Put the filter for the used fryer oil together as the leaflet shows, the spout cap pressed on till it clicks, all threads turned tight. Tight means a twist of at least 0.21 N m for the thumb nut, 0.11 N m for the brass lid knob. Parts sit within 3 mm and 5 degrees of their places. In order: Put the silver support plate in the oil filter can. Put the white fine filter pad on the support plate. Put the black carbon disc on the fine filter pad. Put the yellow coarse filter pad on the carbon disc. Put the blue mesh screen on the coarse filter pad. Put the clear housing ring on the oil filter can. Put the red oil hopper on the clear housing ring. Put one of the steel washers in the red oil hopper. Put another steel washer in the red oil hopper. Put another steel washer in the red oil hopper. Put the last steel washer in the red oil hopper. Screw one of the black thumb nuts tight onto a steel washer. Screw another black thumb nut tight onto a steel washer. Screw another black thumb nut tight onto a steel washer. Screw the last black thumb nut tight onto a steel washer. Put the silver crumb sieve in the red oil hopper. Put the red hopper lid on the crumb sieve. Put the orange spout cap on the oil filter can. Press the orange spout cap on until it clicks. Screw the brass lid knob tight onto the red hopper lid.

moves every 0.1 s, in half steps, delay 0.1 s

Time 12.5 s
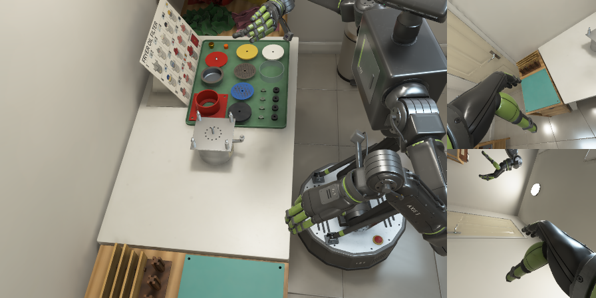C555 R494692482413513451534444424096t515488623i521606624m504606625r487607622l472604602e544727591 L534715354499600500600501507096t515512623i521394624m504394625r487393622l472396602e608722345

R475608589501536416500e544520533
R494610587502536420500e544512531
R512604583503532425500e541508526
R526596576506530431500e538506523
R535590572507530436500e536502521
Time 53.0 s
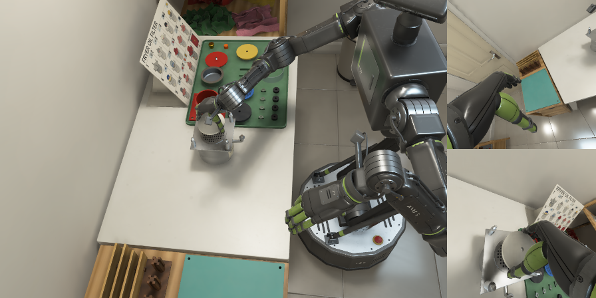C555 R460786479499600501420498559094t514493624i521602625m504602626r487598622l473596606e525751527 L534715354499600500600501507096t515512623i521394624m504394625r487393622l472396602e608722345

hold
hold
R503498503
R505498505
hold
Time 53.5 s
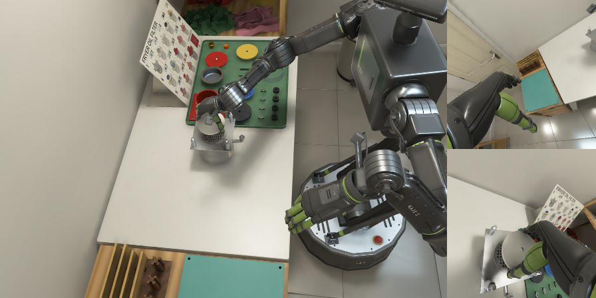C555 R460786479499600501420498559094t514493624i521602625m504602626r487598622l473596606e525751527 L534715354499600500600501507096t515512623i521394624m504394625r487393622l472396602e608722345

hold
hold
hold
Rt502513502i499497501r501499500
hold
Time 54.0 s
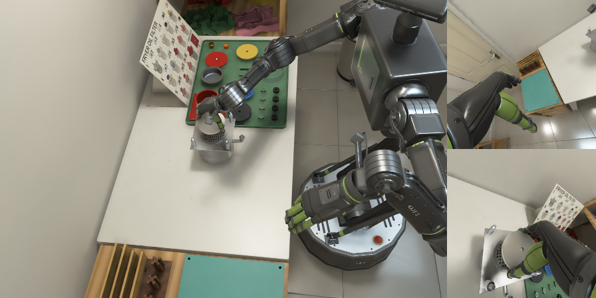C555 R460786480499600501420498559094t514493624i521602625m504602626r487598622l473597606e525751527 L534715354499600500600501507096t515512623i521394624m504394625r487393622l472396602e608722345

hold
hold
R500508500
R498520500t499512501i499494501r500498500
R500524502
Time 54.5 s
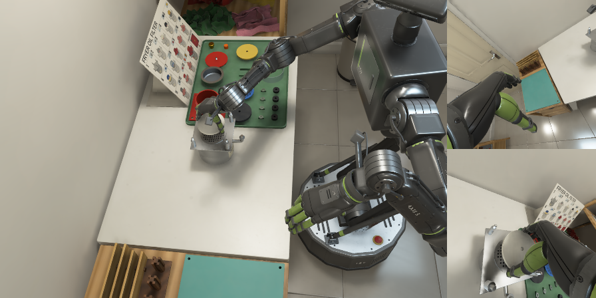C555 R460787479499600501420498559094t516494624i521604625m504603626r488599622l473597606e526751527 L534715354499600500600501507096t515512623i521394624m504394625r487393622l472396602e608722345

R501520502
R501518502
R501518502t500513502i499497501
R501522502
R502528500
